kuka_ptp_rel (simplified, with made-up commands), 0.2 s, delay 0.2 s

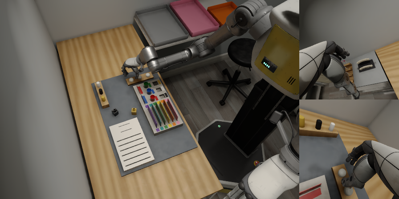R joints -5 29 9 100 -1 -75 59, 463 -614 70, 4 1 -100, 48 -88 1, 48, tips 13 17 134, 25 82 135, 6 81 135, -11 44 71. L joints 72 59 -36 117 66 -103 62, 648 222 557, 0 0 -100, -100 0 0, 104, tips 9 10 133, 25 -112 135, 7 -113 135, -11 -113 131. Torso joints 868. Base. Camera 920 198 1156, -34 -46 -82, -81 59 0

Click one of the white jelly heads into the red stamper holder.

R: PTP_REL {A1 -0.10, A2 -0.19, A3 -0.11, A4 -0.25, A5 -0.23, A6 0.37, A7 0.13}
R: GRIP(44.1)
R: SET_thumb({thumb_x 0.8, thumb_y 3.3, thumb_z 0.1})
R: SET_index({index_x 0.0, index_y -1.4, index_z 0.0})
R: SET_middle({middle_x 1.0, middle_y -0.5, middle_z 0.0})
